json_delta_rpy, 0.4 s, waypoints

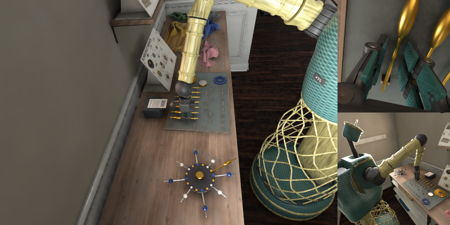R 719 -238 32, 0 0 -100, -36 -93 0, 27. Camera 869 554 966, -4 -68 -73, -97 20 -13

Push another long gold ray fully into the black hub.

{"arm": {"position": {"x": 0.7, "y": -0.7, "z": -0.3}, "rotation": {"roll": -0.3, "pitch": 0.1, "yaw": 0.0}, "grip": 0.00}}
